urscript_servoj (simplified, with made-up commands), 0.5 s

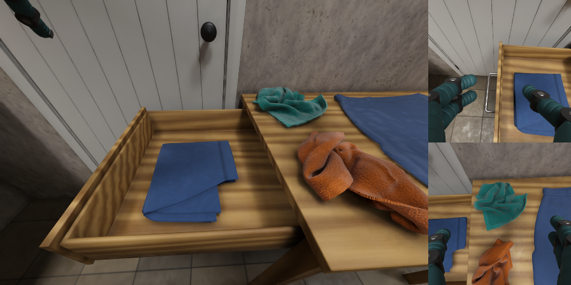R joints 91 87 -63 119 80 -74 143, 511 -280 1120, 57 3 -82, 6 -100 1, 126, tips 0 -75 146, 12 74 147, -12 74 147. L joints 40 65 -12 139 52 -101 150, 445 285 1042, 65 4 -76, 6 -100 0, 60, tips 0 39 145, 12 -38 147, -12 -38 146. Torso joints 482. Base. Head 0 40. Camera 196 3 1046, 76 0 -65, 0 -100 0
right: servoj([1.5804, 1.5177, -1.0924, 2.0715, 1.4030, -1.2905, 2.5016])
right: rq_move(0)
right: set_thumb([0.000, -0.075, 0.146])
right: set_index([0.012, 0.074, 0.147])
right: set_middle([-0.012, 0.074, 0.147])
left: servoj([0.7044, 1.1345, -0.2117, 2.4198, 0.9091, -1.7611, 2.6170])
left: rq_move(134)
left: set_thumb([0.000, 0.039, 0.145])
left: set_index([0.012, -0.038, 0.147])
left: set_middle([-0.012, -0.038, 0.146])
set_torso([0.482])
set_base([0.000, 0.000, 0.0000])
set_head([0.0016, 0.6989])

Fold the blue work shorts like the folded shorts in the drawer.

right: servoj([1.5774, 1.5205, -1.0908, 2.0716, 1.4079, -1.2843, 2.5027])
left: servoj([0.7133, 1.1339, -0.2175, 2.4182, 0.9112, -1.7693, 2.6167])
left: rq_move(133)
set_base([-0.066, -0.063, 0.0039])
